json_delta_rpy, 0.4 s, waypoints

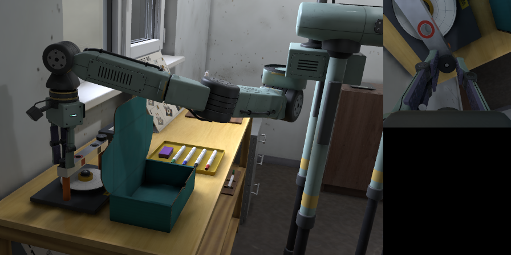R 714 430 128, 0 0 -100, -87 50 0, 28. Base. Camera 227 1205 521, 21 -92 -32, -97 -25 7

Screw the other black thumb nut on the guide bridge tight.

{"arm": {"position": {"x": 0.2, "y": -0.9, "z": 1.1}, "rotation": {"roll": 0.1, "pitch": 0.1, "yaw": 0.3}, "grip": 0.35}, "base": {"forward": 0.0, "left": 0.1, "turn_left": 0.0}}
